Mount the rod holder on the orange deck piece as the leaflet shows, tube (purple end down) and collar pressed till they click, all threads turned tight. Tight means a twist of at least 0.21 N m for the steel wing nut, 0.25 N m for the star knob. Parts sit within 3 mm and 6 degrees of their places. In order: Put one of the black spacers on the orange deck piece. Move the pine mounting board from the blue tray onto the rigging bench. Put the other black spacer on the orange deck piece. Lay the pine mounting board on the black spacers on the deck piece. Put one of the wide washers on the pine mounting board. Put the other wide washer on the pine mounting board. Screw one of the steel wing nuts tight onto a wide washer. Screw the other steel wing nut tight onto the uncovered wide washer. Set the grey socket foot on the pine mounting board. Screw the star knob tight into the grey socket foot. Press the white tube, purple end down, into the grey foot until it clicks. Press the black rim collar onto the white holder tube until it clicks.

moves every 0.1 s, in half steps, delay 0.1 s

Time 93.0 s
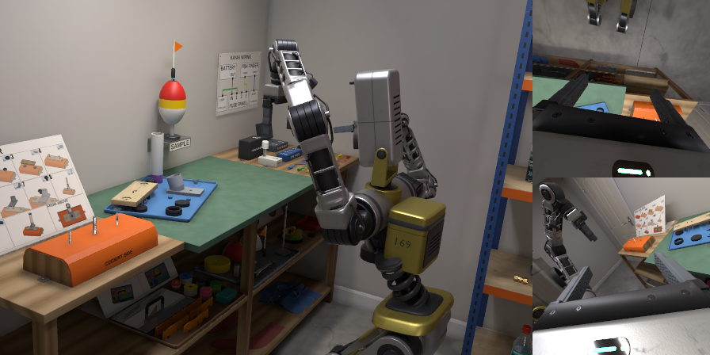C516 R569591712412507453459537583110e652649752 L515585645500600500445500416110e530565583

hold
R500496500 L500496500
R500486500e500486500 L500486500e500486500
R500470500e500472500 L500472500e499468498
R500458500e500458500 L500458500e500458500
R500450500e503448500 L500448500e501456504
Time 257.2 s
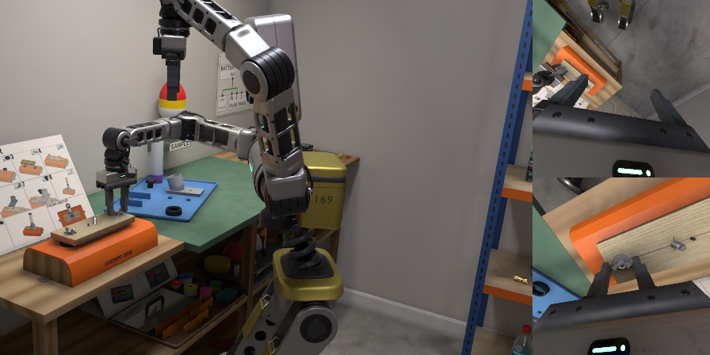C516 R402654645501600500461500408040e443598704 L453554568500600500511500401110e504534531

R500500500500384500500
R500500500498382501500
R500500500498382501500
R500500500500388500500
R500500500500428500500
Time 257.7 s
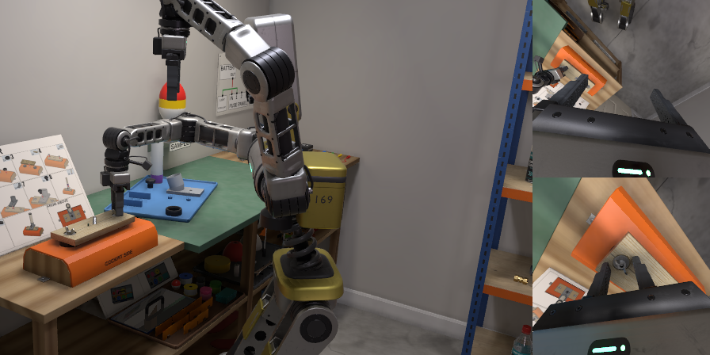C516 R403654645501600500564499424040e443600704 L453554568500600500511500401110e504534531

R500500500500474500500
hold
hold
R500500500500500500460
hold
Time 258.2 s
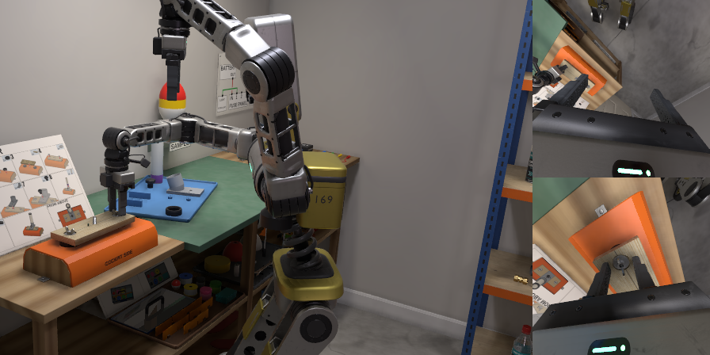C516 R403654645501600500573499432040e443600704 L453554568500600500511500401110e504534531

hold
hold
R500500500500524500500e501492502
R500500500500570500500
R500500500502604499500
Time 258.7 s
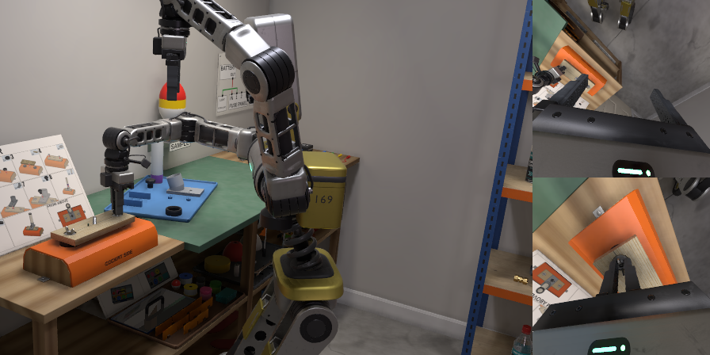C516 R403654645501600499562499422012e443599704 L453554568500600500511500401110e504534531

R500500500502616499500
R498500501500618500500
R498500501501618502500
R498500501503618500500e500494500
R498500501502618499500 Le500500500
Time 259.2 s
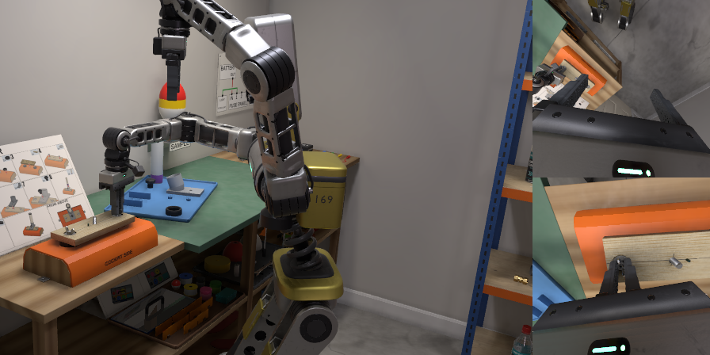C516 R403654644501600499458500409012e443599704 L453554568500600500511500401110e504534531

R498500501502618499500e501494502
R500500503503618500500
R500500503503618500500
R500500503502618499500
R500500503502618499500e501494502
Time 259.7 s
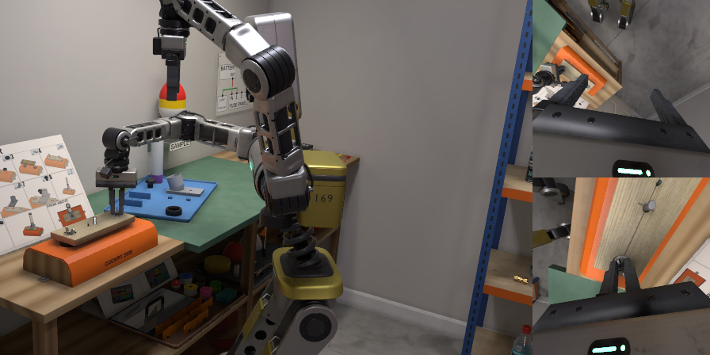C516 R402654644501600499400501498012e443598704 L453554568500600500511500401110e505533531

R500500503502618499500 Le498506504
R500500503502618499500
R501500502502618499500e501494502
R500500500503618500500
R500500500503616500500
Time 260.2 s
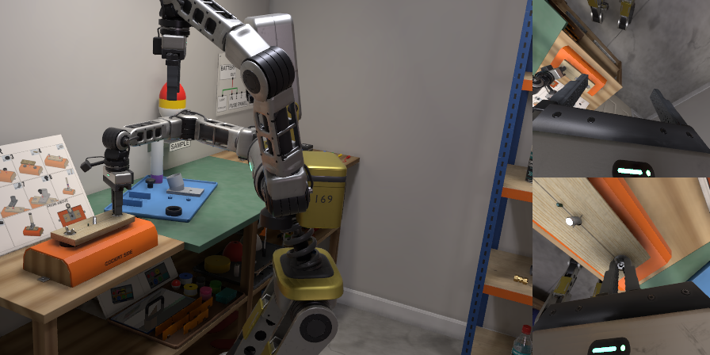C516 R402654645501600499455501589012e443598704 L453554568500600500511500401110e504534531

R500500500502616499500
R498500501500618500500e503494503
R498500501501618502500
R500500503503618500500
R500500503502618499500
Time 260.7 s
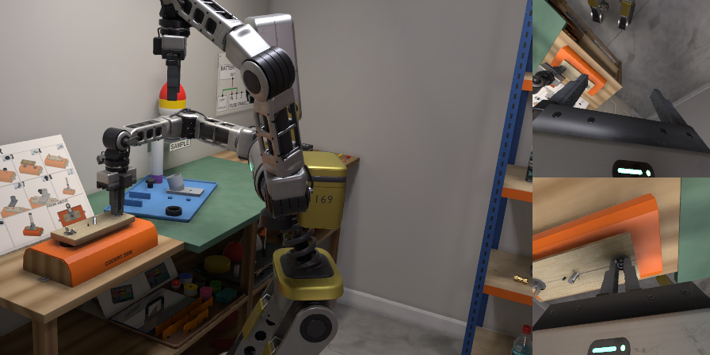C516 R402654644500600500569500572012e443596704 L453554568500600500511500401110e504534531

R500500503502618499500e500488497
R500500503502618499500
R500500503502618499500
R501500502502596499500
R501500502502548499500
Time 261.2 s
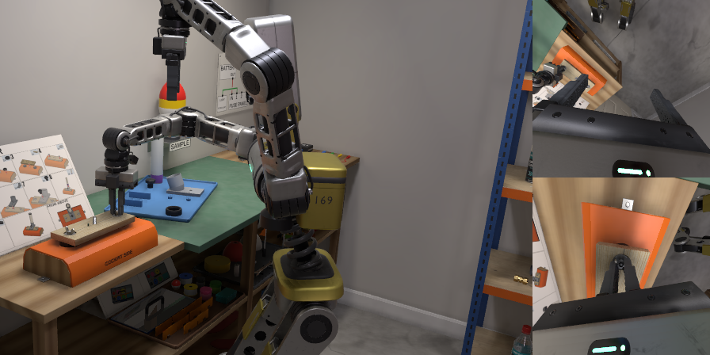C516 R402654644500600499598500482012e443595704 L453554568500600500511500401110e504535531

hold
R501500502502502499500
hold
hold
R501500502502500499528
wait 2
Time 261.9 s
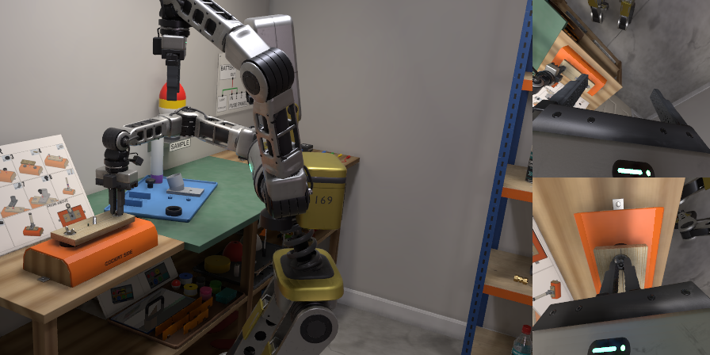C516 R402654644501600500595499469012e443595704 L453554568500600500511500401110e504535531

hold
hold
hold
R500500500500476500500
R500500500498430501500
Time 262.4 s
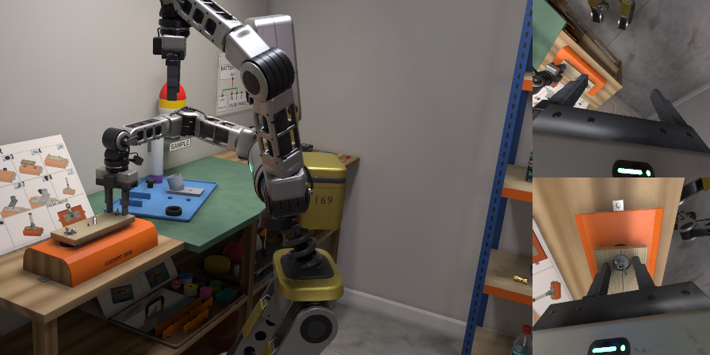C516 R403654645501600500596499471040e443595704 L453554568500600500511500401110e504535531

R500500500498396501500
R500500500500384500500
R500500500500382500500
R499500498500382500500e500500500
R500500500498382501500
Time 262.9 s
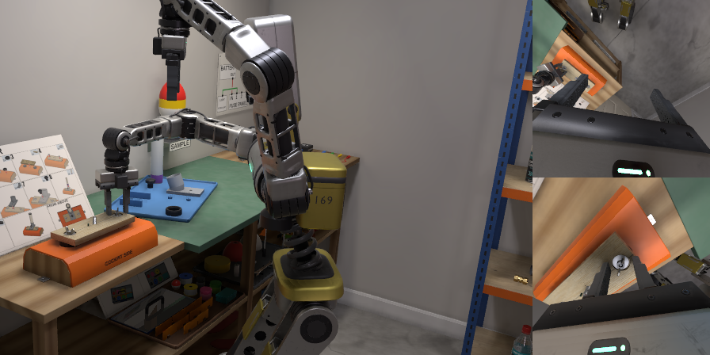C516 R403654645501600500576500565040e443596704 L453554568500600500511500401110e504535531

R500500500497382500500
R500500500500384500500
R500500500500384500500
R500500500500382500500e500498500
R500500500498382501500
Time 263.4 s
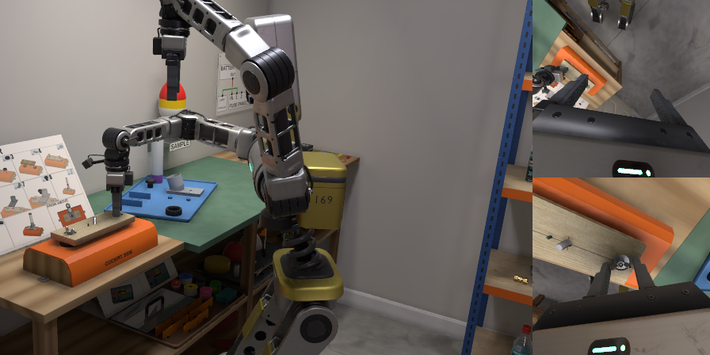C516 R402654645501600500463500593040e443597704 L453554568500600500511500401110e504534531

R500500500498382501500
R500502500500382500500
R500500500500384500500
R500500500499384498500
R500500500499382498500
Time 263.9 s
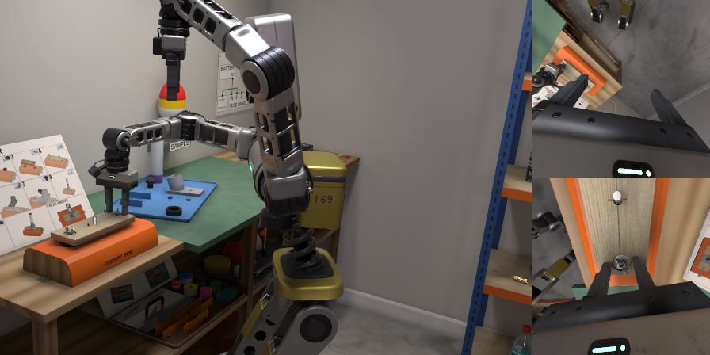C516 R402654645501600500400501508040e443598704 L453554568500600500511500401110e504534531

R500500500498382501500e500498500
R500500500498382501500
R500500500500382500500
R500500500500384500500
R500500500500384500500
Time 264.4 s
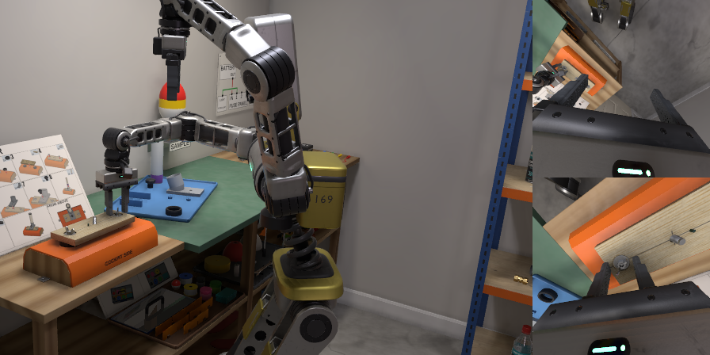C516 R402654645501600500450500413040e443599704 L453554568500600500511500401110e504534531

R500500500500382500500
R500500500500382500500e501498502
R500500500497382500500
R500498500497382500500
R500500500500406500500
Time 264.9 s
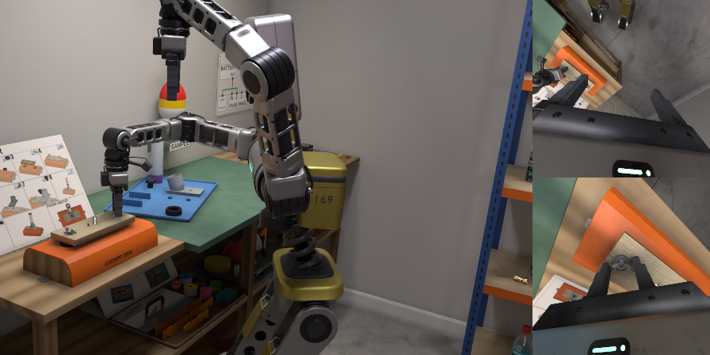C516 R403654645501600499547499412040e443599704 L453554568500600500511500401110e504534531

R500500500501452502500
hold
hold
R500500500500502500460
hold
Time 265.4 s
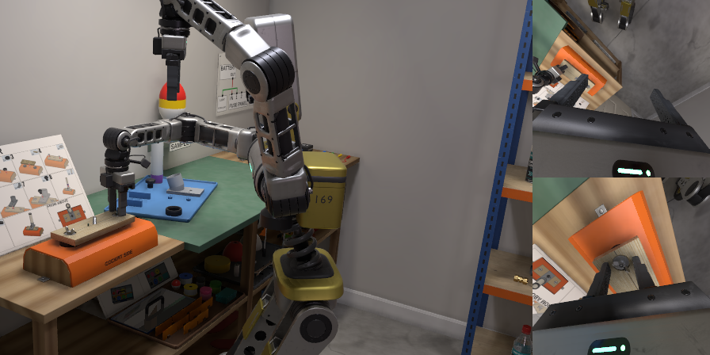C516 R403654645500600500573500431040e443600704 L453554568500600500511500401110e504534531

hold
hold
R500500500500504500500
R500500500500544500500
R500500500500592500500e501494502
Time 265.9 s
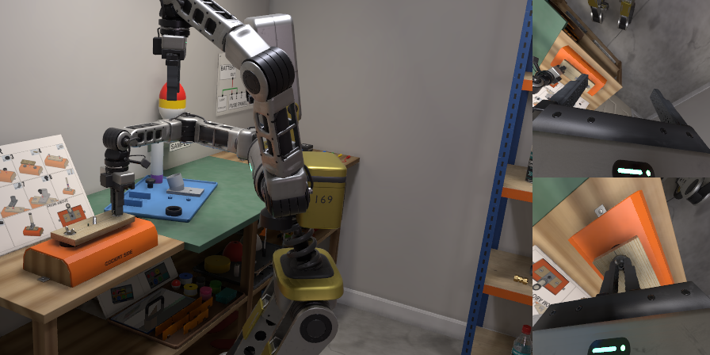C516 R403654645500600500562500422012e443600704 L453554568500600500511500401110e504534531

R500500500502614499500
R498500501502616499500
R498500501500616500500
R498500501500618500500
R498500501500618500500e501492502
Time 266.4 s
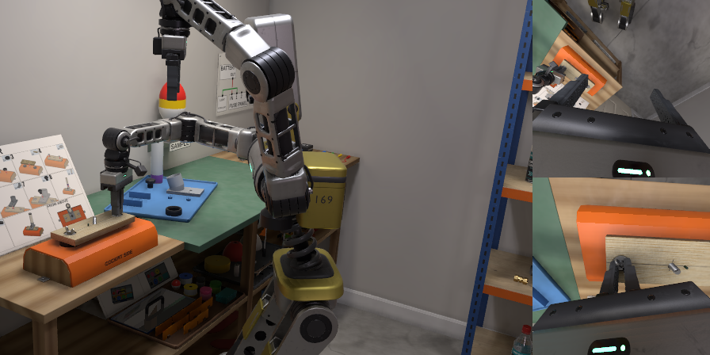C516 R403654644501600500458500409012e443599704 L453554568500600500511500401110e504534531

R498500501502618499500
R500500503502618499500
R500500503502618499500
R500500503503618500500
R500500503503618500500
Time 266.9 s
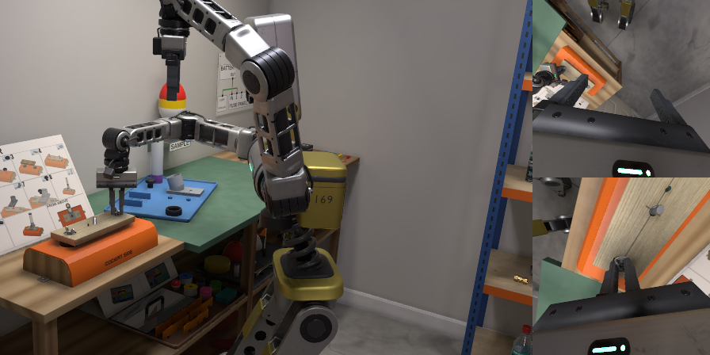C516 R402654644501600499400501498012e443598704 L453554568500600500511500401110e504534531

R500500503502618499500e501494502
R500500503502618499500
R501500502502618499500
R501500502502618499500
R503500503502618499500e501494502
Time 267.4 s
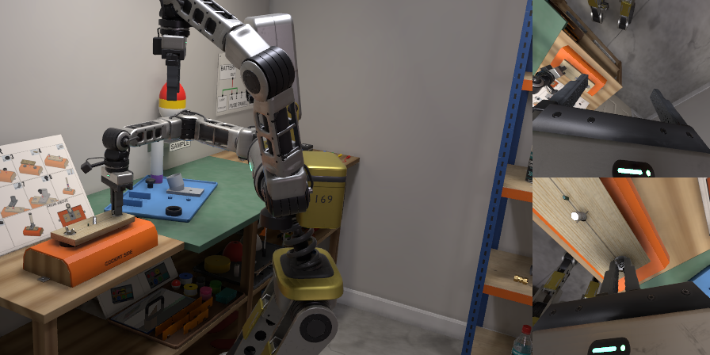C516 R402654644500600499445501584012e443598704 L453554568500600500511500401110e504534531

R503500503502618499500
R501500502502618499500
R501500502500618497500
R501500502500616497500e499488496
R503500500502616499500
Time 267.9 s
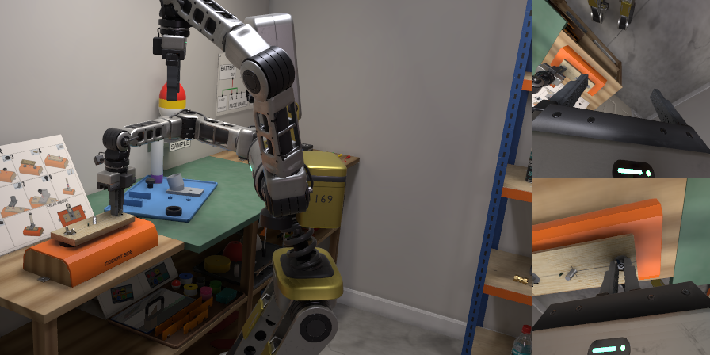C516 R402654645500600499561500579012e443596704 L453554568500600500511500401110e504534531

R503500500502618499500
R503500500502618499500
R500500500502618499500
R500500500500612497500
R500500500500572500500
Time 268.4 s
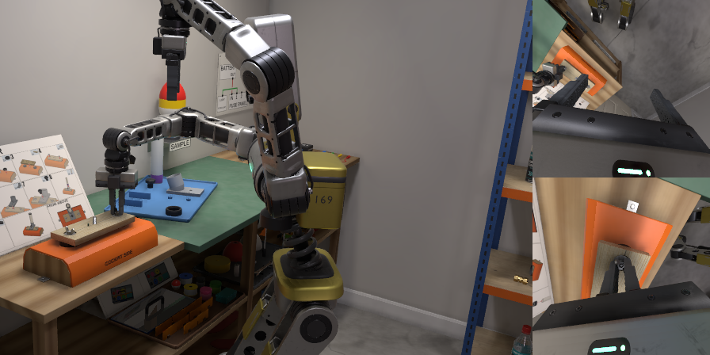C516 R402654645501600500598499481012e443595704 L453554568500600500511500401110e504534531

R500500500500526500500
hold
hold
R500500500500500500528
hold
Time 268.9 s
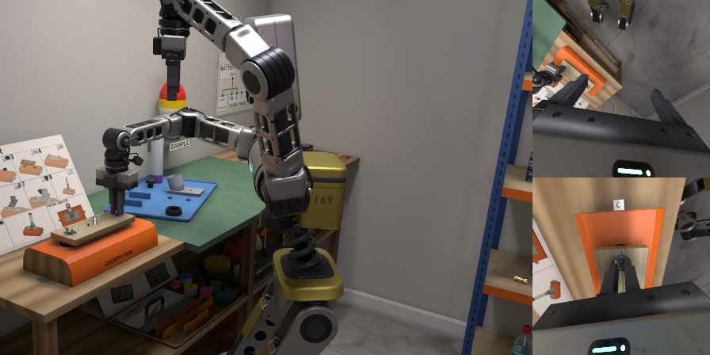C516 R402654645500600500595500470032e443595704 L453554568500600500511500401110e504534531

hold
hold
R500498500500478500500
R500498500500432500500
R500500500500396500500
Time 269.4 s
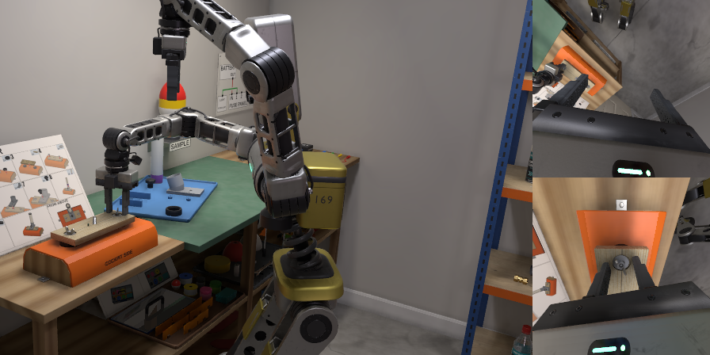C516 R402654645500600500600500493040e443595704 L453554568500600500511500401110e504534531

R500502500500384500500
R500500500500382500500e500498500
R500500500499382498500
R500500500497382500500
R500500500498382501500
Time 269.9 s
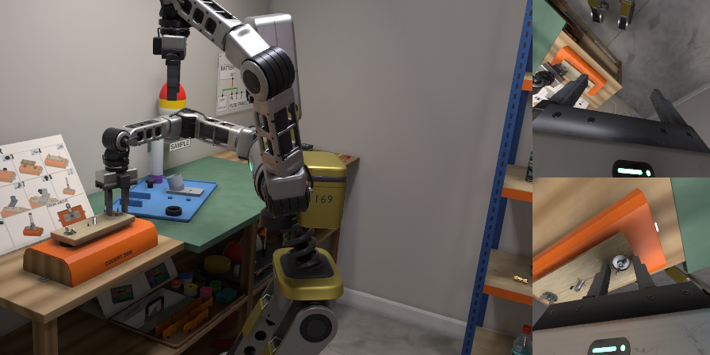C516 R402654645501600500559499581040e443596704 L453554568500600500511500401110e504534531

R500500500498384501500
R500500500500384500500
R500500500500382500500
R500500500498382501500e501498502
R500500500498382501500
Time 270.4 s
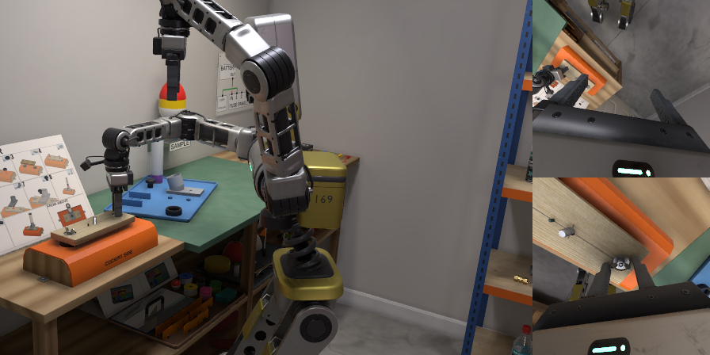C516 R403654645501600500444501583040e443598704 L453554568500600500511500401110e504534531

R500500500498382501500
R500500500500384500500
R500500500500384500500
R500500500500382500500
R500500500500382500500e501498502
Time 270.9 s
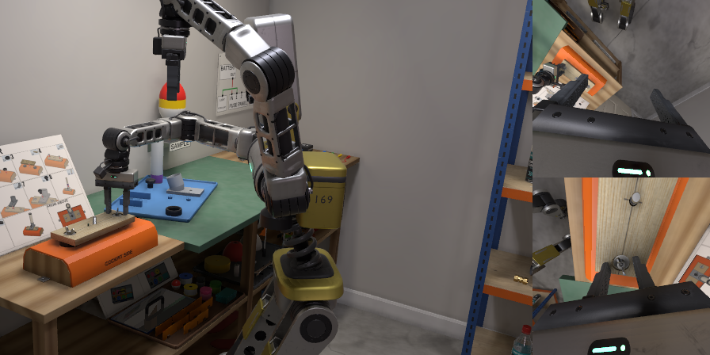C516 R402654645500600500401500485040e443599704 L453554568500600500511500401110e504534531

R500500500499382498500
R500500500499382498500
R500500500498384501500
R500500500498384501500
R500500500500382500500
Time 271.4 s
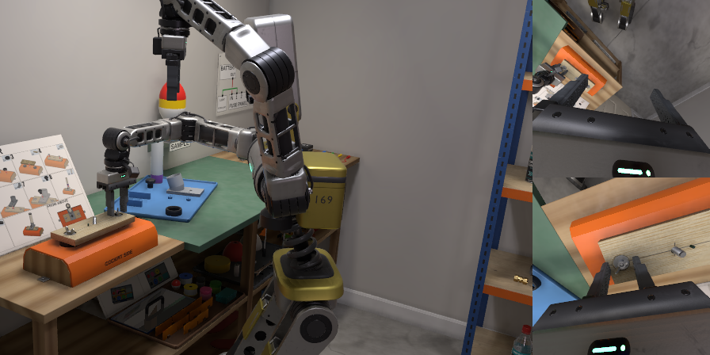C516 R403654645501600500470500405040e443600704 L453554568500600500511500401110e504534531

R500500500500382500500e500498500
R500500500500382500500
R500500500498384501500
R499500498500406500500
R500500500500452500500
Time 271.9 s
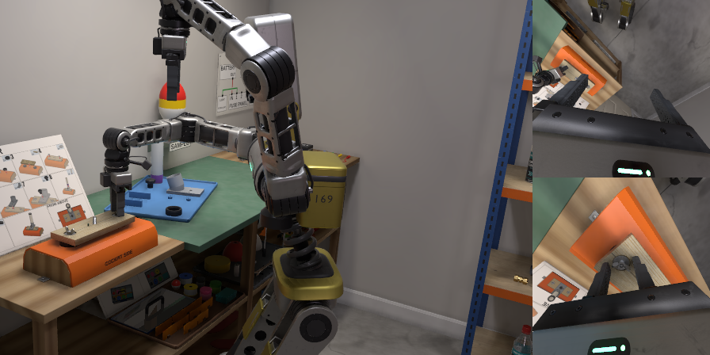C516 R402654645501600500568500427040e443600704 L453554568500600500511500401110e504534531

hold
hold
R500500500500500500500
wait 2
R500500500500500500460
hold
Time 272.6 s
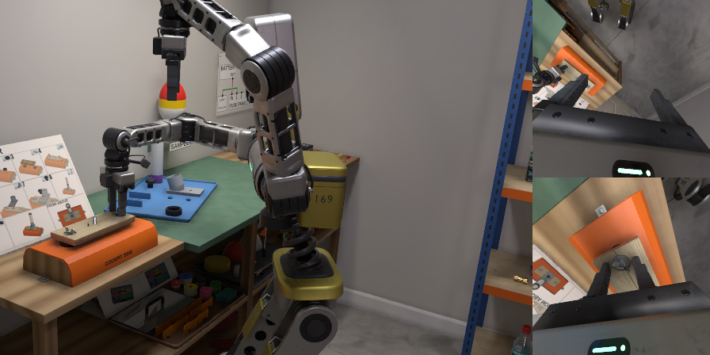C516 R403654645500600500573499431040e443600704 L453554568500600500511500401110e504534531

hold
hold
R499500498500524500500
R499500498500570500500
R499500498500604500500e501494502
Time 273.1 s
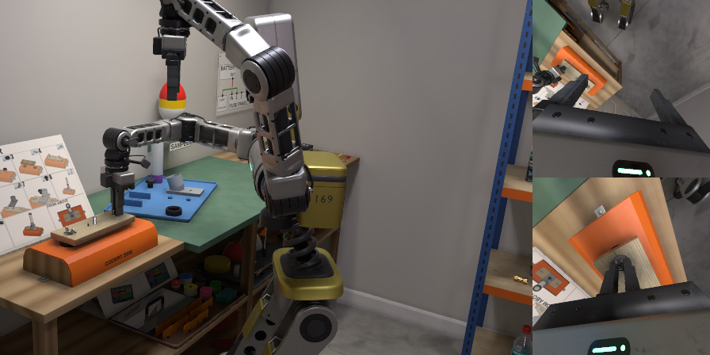C516 R403654645501600500568499426011e443600704 L453554568500600500511500401110e504534531

R498500501500616500500
R498500501502618499500
R498500501502618499500
R498500501502618499500e501496502
R498500501501618502500
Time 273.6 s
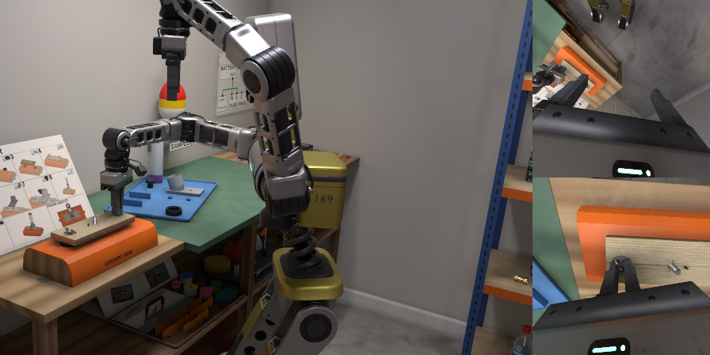C516 R403654644501600500469500405011e443600704 L453554568500600500511500401110e504534531

R498500501503618500500
R500500503502618499500
R500500503502618499500e501494502
R500500503502618499500
R500500503502618499500
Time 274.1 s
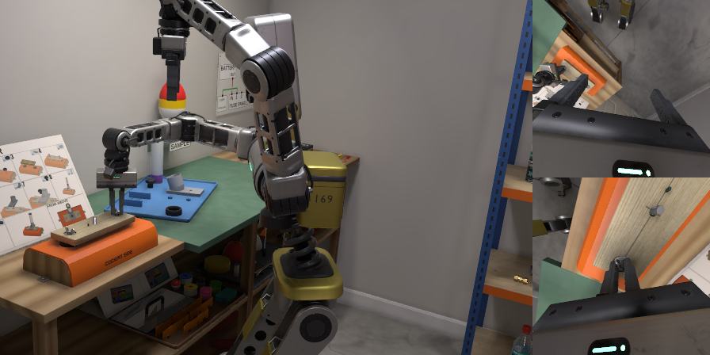C516 R402654644500600499400500498011e443598704 L453554568500600500511500401110e504534531

R501500504502618499500
R501500504502618499500e501494502
R503500503503618497500
R503500503503618497500
R503500503500618497500
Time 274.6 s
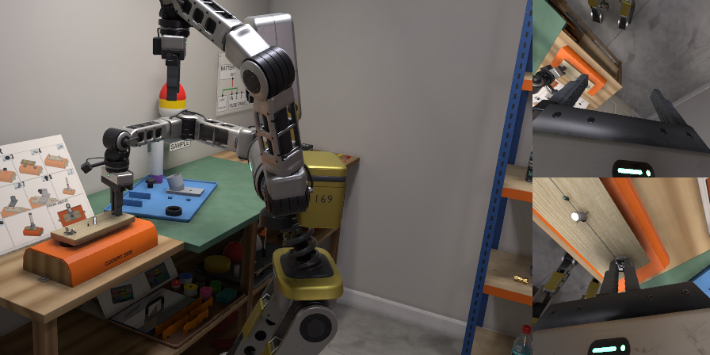C516 R402654644500600499445500584011e443598704 L453554568500600500511500401110e504534531

R503500503500618497500e501492502
R504500502502618499500
R503500500502618499500
R503500500500616497500
R503500500500616497500
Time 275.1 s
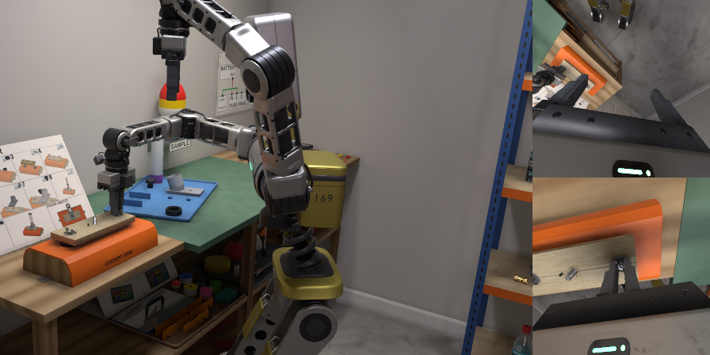C516 R402654645500600500561500579011e443597704 L453554568500600500511500401110e505534531

R503500500500618497500e499490496
R503500500502618499500
R502500499502618499500
R502500499502594499500
R500500500500548500500
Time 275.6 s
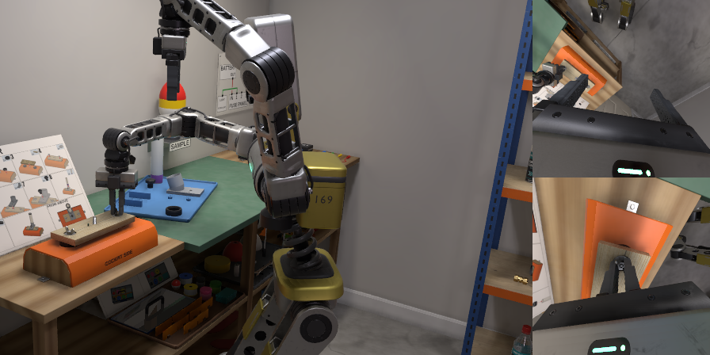C516 R402654645500600500600500490011e443595704 L453554568500600500511500401110e504534531

hold
hold
R500500500500500500528
hold
hold
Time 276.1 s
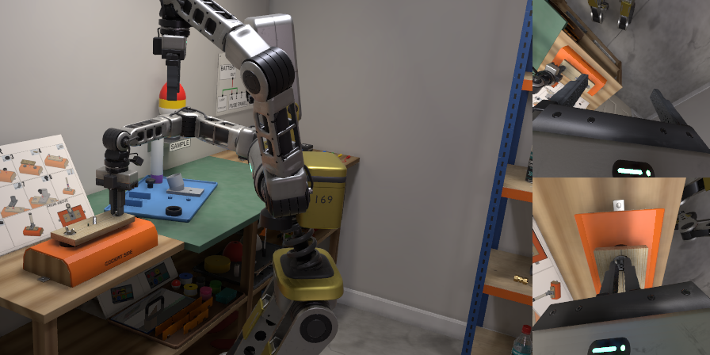C516 R402654645500600500595500469023e443595704 L453554568500600500511500401110e504534531

hold
R500500500500494500500
R500500500500454500500
R500500500499410498500
R500500500499388498500
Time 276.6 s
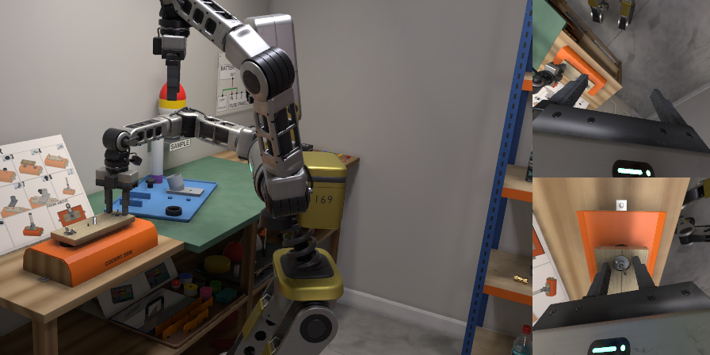C516 R403654645501600500600499494039e443596704 L453554568500600500511500401110e504534531

R500500500498382501500
R500498500498382501500e500498500
R500500500500384500500
R499500498500384500500
R500500500498382501500
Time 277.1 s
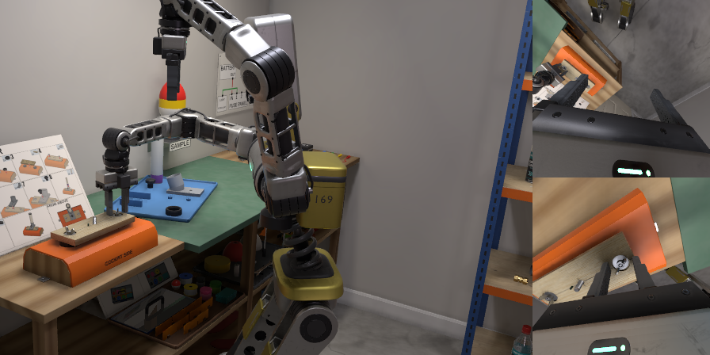C516 R402654645501600500550499586039e443597704 L453554568500600500511500401110e504534531

R500500500498382501500
R500500500500382500500
R500500500500382500500
R500500500498382501500e500498500
R500500500497384500500
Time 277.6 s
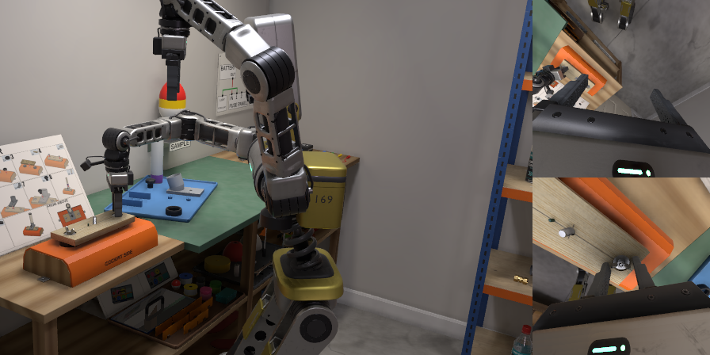C516 R402654645501600500453500588039e443598704 L453554568500600500511500401110e504534531

R500500500500384500500
R500500500500382500500
R500500500500382500500
R500500500500382500500
R500500500499382498500e501498502
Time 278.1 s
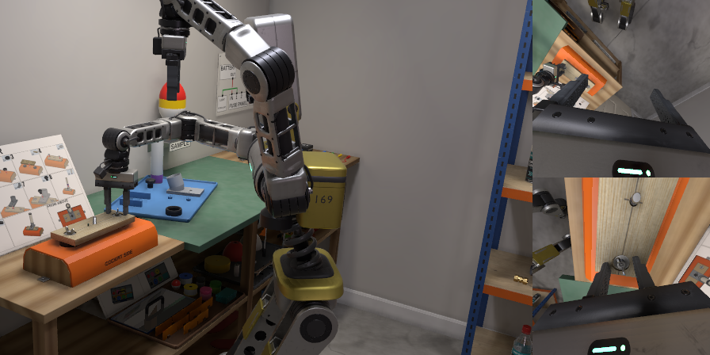C516 R402654645501600500400501496039e443599704 L453554568500600500511500401110e504534531

R500500500497384500500
R500500500498384501500
R500500500500382500500
R500500500500382500500
R500500500500382500500
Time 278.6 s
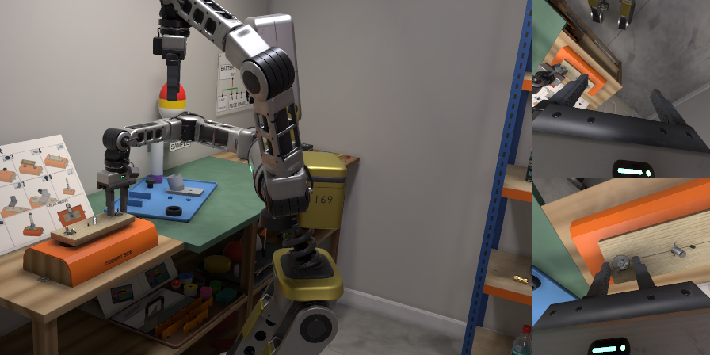C516 R402654645501600500460500408039e443599704 L453554568500600500511500401110e504534531

R500500500500382500500e501496502
R500500500498382501500
R500500500498388501500
R500502500500428500500
R500500500500474500500
